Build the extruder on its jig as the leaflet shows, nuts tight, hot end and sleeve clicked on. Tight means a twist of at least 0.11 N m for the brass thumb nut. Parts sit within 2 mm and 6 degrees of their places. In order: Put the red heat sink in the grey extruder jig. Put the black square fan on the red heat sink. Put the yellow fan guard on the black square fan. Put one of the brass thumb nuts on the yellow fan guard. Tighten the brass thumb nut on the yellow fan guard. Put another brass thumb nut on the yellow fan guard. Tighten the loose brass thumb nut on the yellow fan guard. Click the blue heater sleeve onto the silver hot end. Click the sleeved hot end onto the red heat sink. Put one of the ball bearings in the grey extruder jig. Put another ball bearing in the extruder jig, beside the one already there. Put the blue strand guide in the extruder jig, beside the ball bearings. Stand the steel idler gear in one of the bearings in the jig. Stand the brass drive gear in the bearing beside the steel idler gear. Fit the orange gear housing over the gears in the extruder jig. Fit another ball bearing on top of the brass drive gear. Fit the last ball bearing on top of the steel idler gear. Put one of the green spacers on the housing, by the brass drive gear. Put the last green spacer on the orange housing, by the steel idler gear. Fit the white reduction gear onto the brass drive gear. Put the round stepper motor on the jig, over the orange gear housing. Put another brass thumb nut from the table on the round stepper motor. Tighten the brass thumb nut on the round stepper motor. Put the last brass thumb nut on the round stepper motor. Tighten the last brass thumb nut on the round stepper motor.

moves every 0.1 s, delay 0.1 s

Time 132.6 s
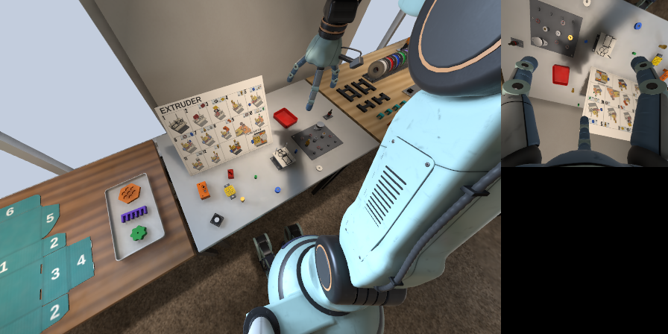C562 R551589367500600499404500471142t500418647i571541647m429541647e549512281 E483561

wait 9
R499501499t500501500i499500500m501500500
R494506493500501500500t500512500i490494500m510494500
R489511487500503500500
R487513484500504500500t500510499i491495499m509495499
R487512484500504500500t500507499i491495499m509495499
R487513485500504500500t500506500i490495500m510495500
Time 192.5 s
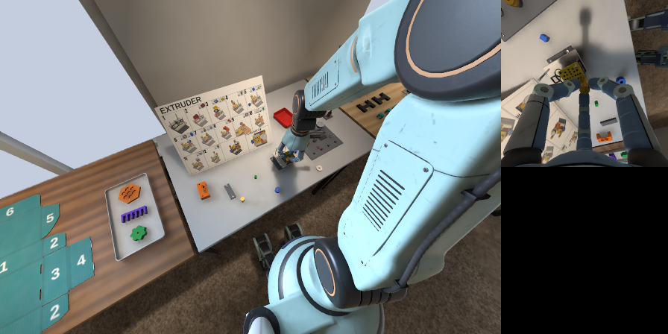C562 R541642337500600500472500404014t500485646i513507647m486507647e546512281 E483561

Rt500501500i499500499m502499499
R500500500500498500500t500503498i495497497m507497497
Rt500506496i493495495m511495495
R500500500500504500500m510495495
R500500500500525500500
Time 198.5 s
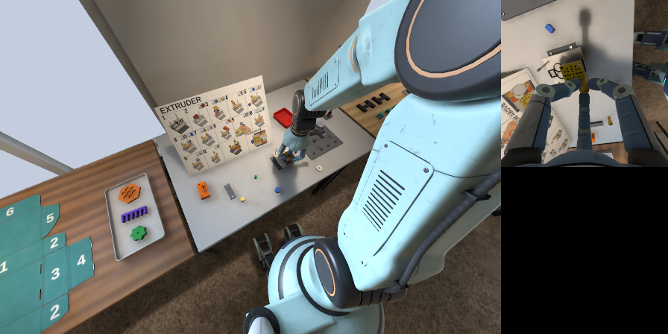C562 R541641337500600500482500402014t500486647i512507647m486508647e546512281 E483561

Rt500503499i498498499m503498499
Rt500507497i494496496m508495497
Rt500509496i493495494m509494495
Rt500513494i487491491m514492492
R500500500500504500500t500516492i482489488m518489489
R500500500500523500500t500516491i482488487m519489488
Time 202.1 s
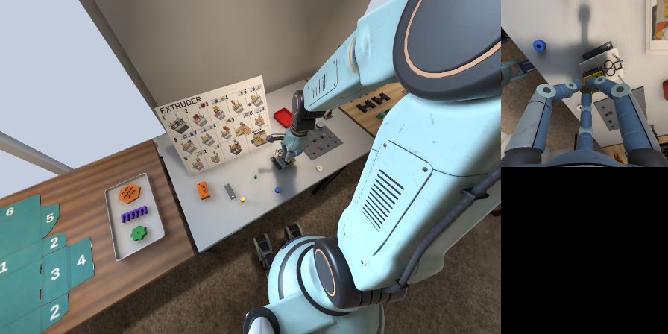C562 R541642337500600500546500589010t500487646i512503646m491509645e546512281 E483561

R502499500500508500500t502520488
R501499500500508500500t502520488i471493481m516477484
R501499500500507500500t502521488m516476484
R501499500500507500500t502521488i470494481
R501499500500508500500t502520488
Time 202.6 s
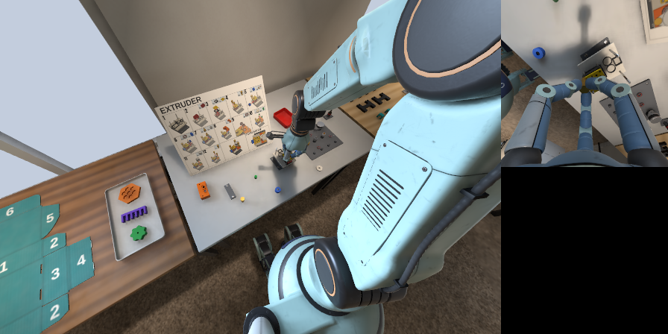C562 R541642337500600499558501582010t500487646i512503646m490509646e546512281 E483561

R502499500500508500500t502521488m516475483
R502499499501508500500t502521488
R501499499501508500500t502521488i470495481m516475483
R501499499500507500500t502521488
R502499500500507500500t502521488m516474483
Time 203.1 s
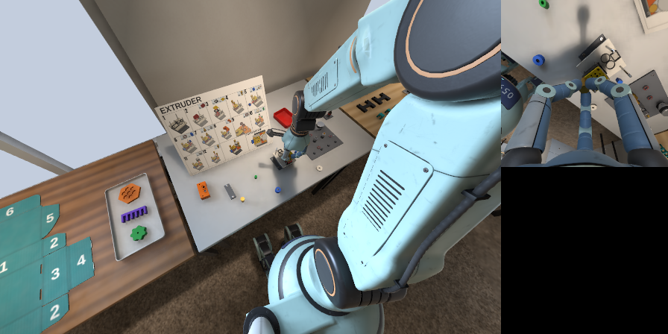C562 R541642337500600500569500572010t500487646i512503646m490508646e546512281 E483561

R502499499500508500500t502521488m515474483
R501499499500508500500t502521488i470496481
R501499499500508500500t502521488
R501500500500498500500t502521487m515473482
R501500500500495500500t502521487
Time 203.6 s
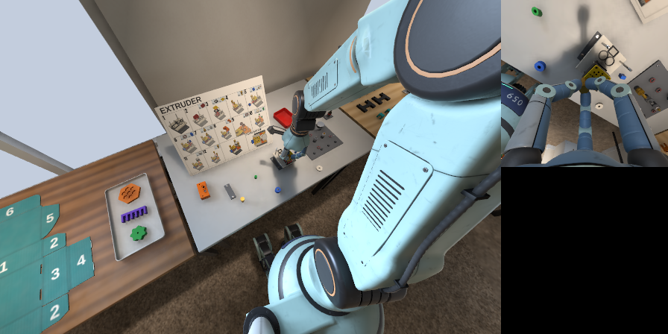C562 R541642337500600500575500566010t500487646i511503646m489508646e546512281 E483561

Rt502521487i470496481
Rt503521487
Rt503521488i471497482
R501500499500498500500t502515492i478497488m515483488
R501500499500492500500t500505498i493499497m504494497
R501500499500487500500t500499500i501501500m499500500
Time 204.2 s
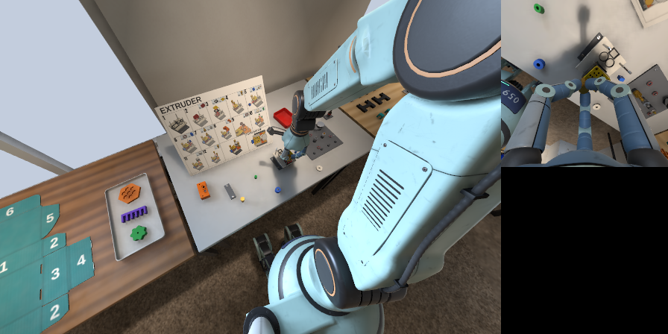C562 R541642337500600500571500571011t500486646i511503646m489508646e546512281 E483561

R501500499500490500500t500497500i503502500m497501500
Rt500496500i504502500m496502500
hold
Rm498501500
Rt500499500i501502500m499500500
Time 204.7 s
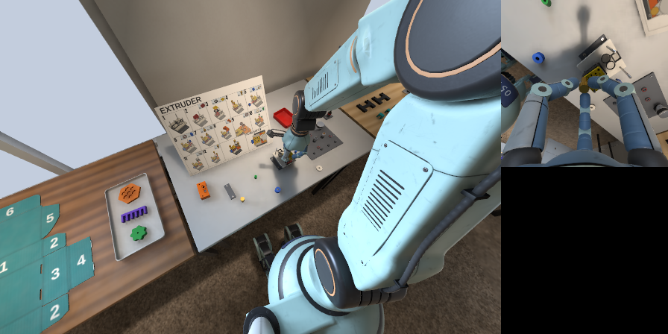C562 R541642337500600500564500577020t500481647i516506646m485510646e546512281 E483561

Rt500499500i501503500m499500500
R499496500m498500501
R496482498i501503501
R490471494
R474473484
R462483477
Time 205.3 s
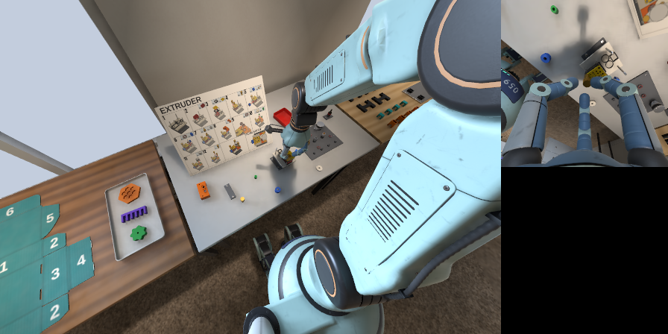C562 R536632334500600500564500577023t500481647i517510647m483510647e546509272 E483561

R463496479
R473504485
R487505493
R496502498
hold
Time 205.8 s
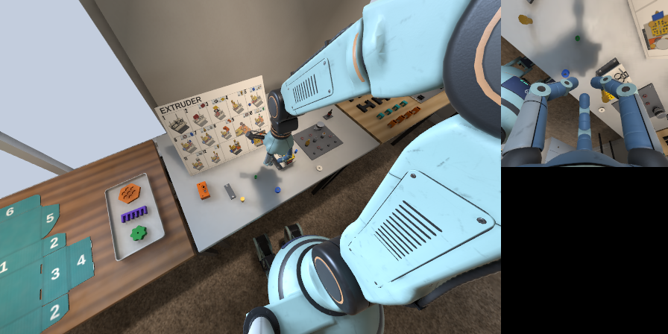C562 R524632327500600500564500577024t500481647i517510647m483510647e545508268 E483561

hold
hold
B500498501
B500495502
B500492502
R501500500 B499489503
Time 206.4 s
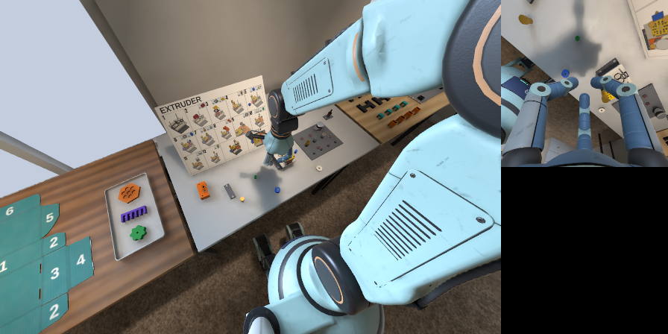C562 R524632327500600500564500577024t500481647i517510647m483510647e546508269 E483561

B499485504
B499482506
B499479507
B499477507
B499474508
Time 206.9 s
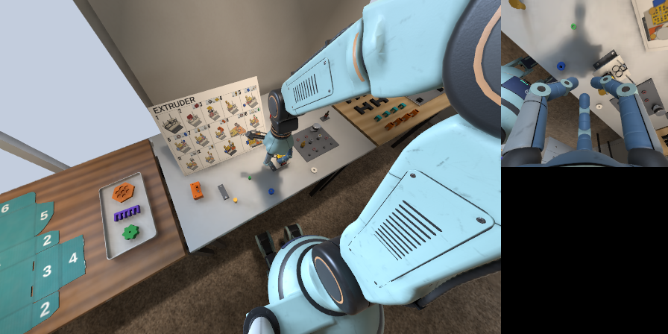C562 R524632327500600500564500577024t500481647i517510647m483510647e546508269 E483561

B499471509
B499469509
B499467510
B499466511
B499465511
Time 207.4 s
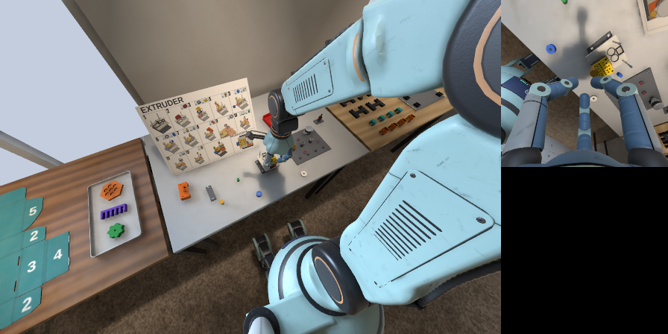C562 R524632327500600500564500577024t500481647i517510647m483510647e547508269 E483561

B499463511
B499462511
B499461512
B499461512
B499461512
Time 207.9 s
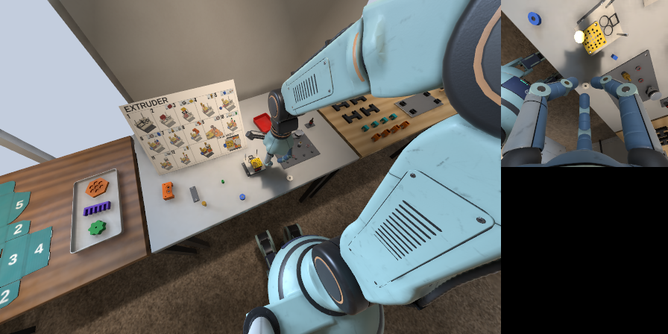C562 R524632327500600500564500577024t500481647i517510647m483510647e547508269 E483561

B499461512
B498461512
B498461512
B499463512
B499464512
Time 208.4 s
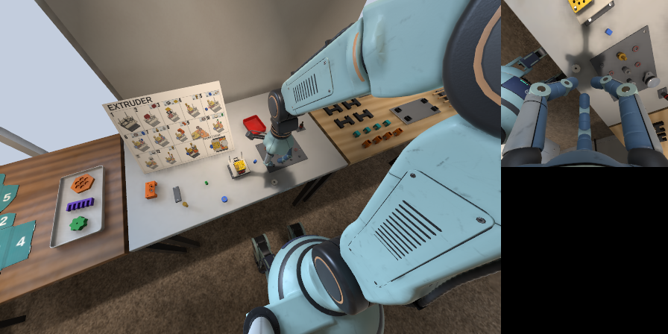C562 R524632327500600500564500577024t500481647i517510647m483510647e547508269 E483561

B499466511
B499467510
B499469509
B499471509
B499474508
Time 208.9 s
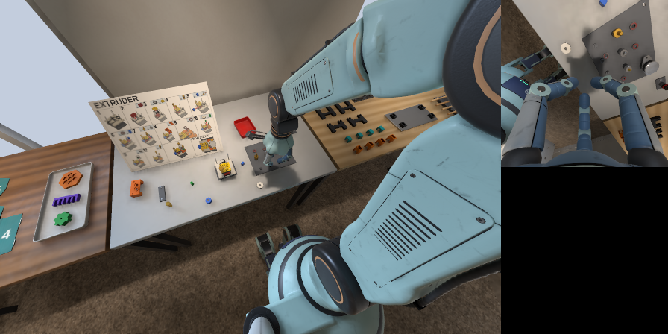C562 R524632327500600500564500577024t500481647i517510647m483510647e546508269 E483561

B499477507
B499480506
B499482506
B500485505
B500488504
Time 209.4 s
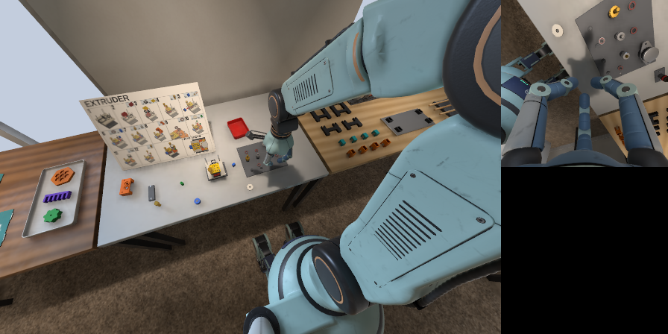C562 R524632327500600500564500577024t500481647i517510647m483510647e546508269 E483561

B500491502
B499494501
hold
hold
hold
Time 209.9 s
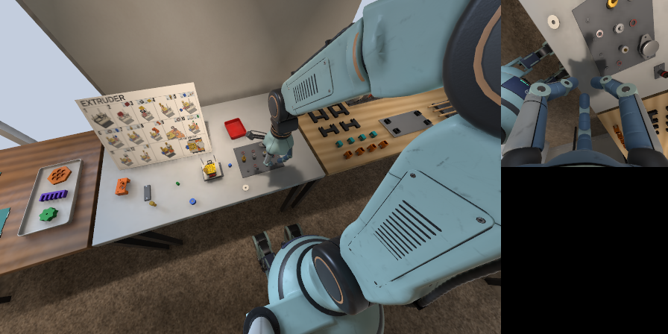C562 R524632327500600500564500577024t500481647i517510647m483510647e545508268 E483561

hold
hold
R486501496500492500500t500497500i502501500m498501500
R470503492500483500500
R455505488500472500500t500498500
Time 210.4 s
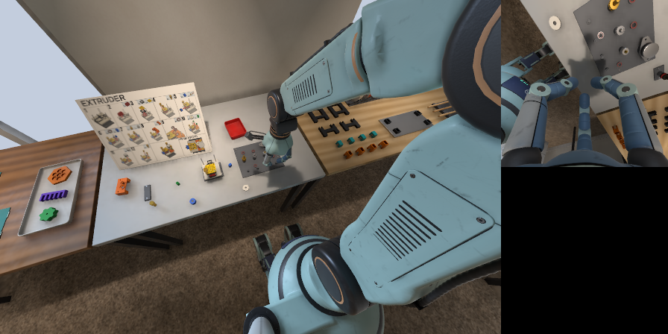C562 R520632326500600500558500582026t500479647i518510647m482510647e544508269 E483561

R445506485500463500500
R441505484500456500500
R440506483500450500500
R443506484500449501500
R444505485499449501500
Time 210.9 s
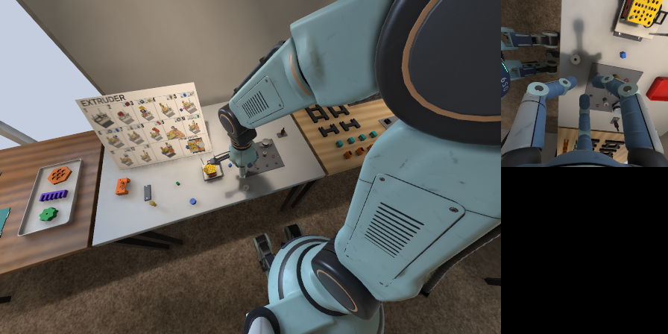C562 R490635318501600501484500599028t500478647i519511647m481511647e533512274 E483561

R446505486499449500500
R448506486500449500500
R448507485500448501500
R450507486500450501500
R448509486500450501500
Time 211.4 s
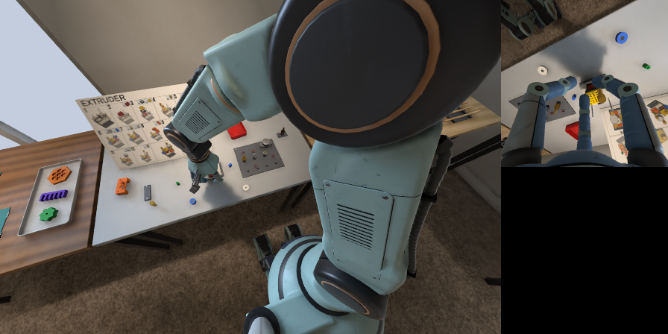C562 R462639310501600500410500544028t500478647i519511647m481511647e517519278 E483561

R446512486500449500500
R446514486500449500500
R445514485500449501500
R441514483500450501500
R442514484500454500500
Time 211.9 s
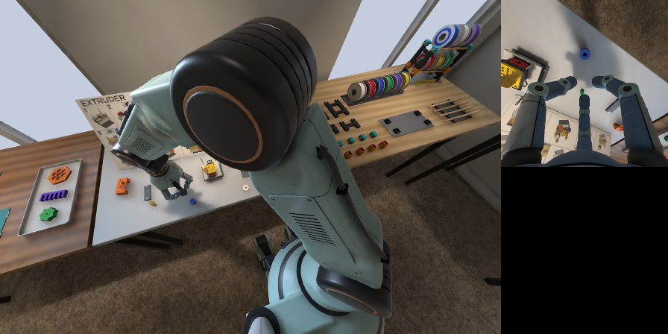C562 R432645302500600500412501452028t500478647i519511647m481511647e496532278 E483561

R445514485500460500500
R453513487500469501500
R466515491500478501500
R479517495500487501500
R490511498
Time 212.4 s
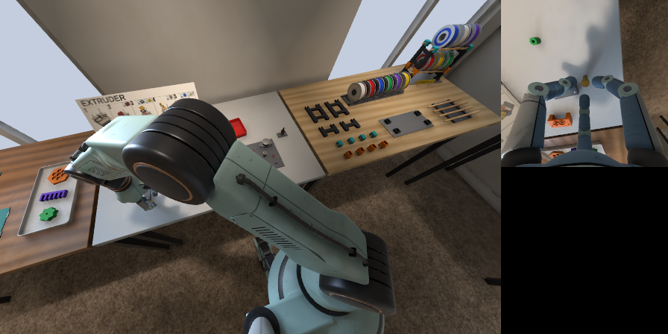C562 R408653295501600500453500412028t500478647i519511647m481511647e481547276 E483561

hold
hold
hold
R501507501
R501514501
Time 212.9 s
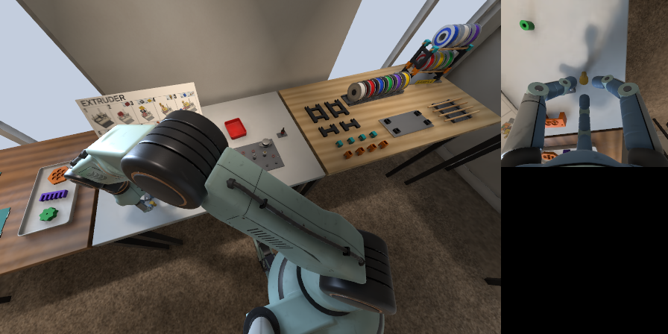C562 R406656295500600500457500410028t500478647i519511647m481511647e479550276 E483561

R501515501
R501511501
R500506500
hold
hold
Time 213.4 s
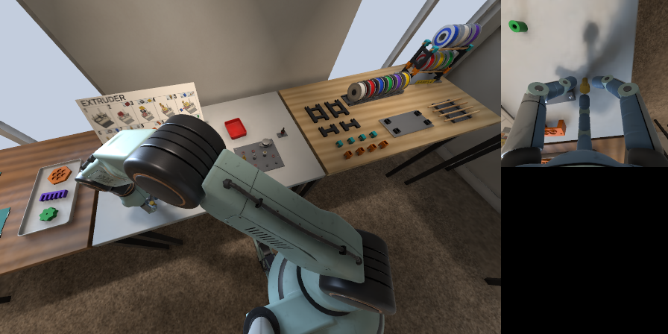C562 R406661295500600500457500410028t500478647i519511647m481511647e478552277 E483561

Rt500506500i495497500m505497500
hold
Rt500506500i495497500m505497500
Rt500506500i494497500m505497500
Rt500505500i494497500m505497500
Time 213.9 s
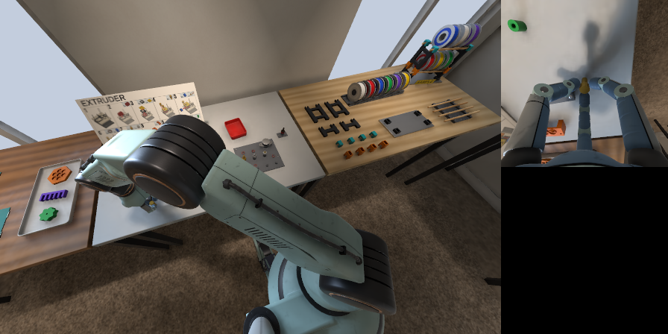C562 R406661295500600500457500410015t500485647i514508647m486508647e478552276 E483561

Rt500506499i494497499m503498499
Rt500503498i496497497m505497497
Rt500506496i492495494m509495494
Rt500509495i488493492m513492492
Rm512493493
